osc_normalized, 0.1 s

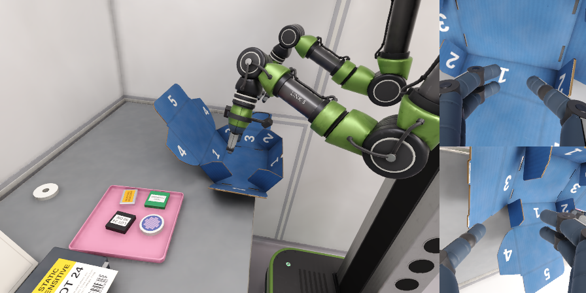R 405 -257 165, 26 51 -82, -35 84 42, 65, tips 0 -42 146, 12 40 146, -12 40 147. L 461 10 119, 13 -35 -93, 10 93 -34, 31, tips 0 26 146, 12 -23 147, -12 -23 147. Base. Camera 413 664 512, 11 -84 -53, -98 -17 6

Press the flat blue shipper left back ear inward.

[0.009, 0.040, -0.018, -0.067, -0.032, 0.080, -0.05, 0.000, 0.000, 0.000, 0.000, 0.000, 0.000, 0.000, 0.000, 0.000, 0.051, 0.115, -0.026, 0.053, -0.010, -0.024, 0.52, 0.000, 0.000, 0.000, 0.000, 0.000, 0.000, 0.000, 0.000, 0.000, 0.000, 0.000, 0.000]
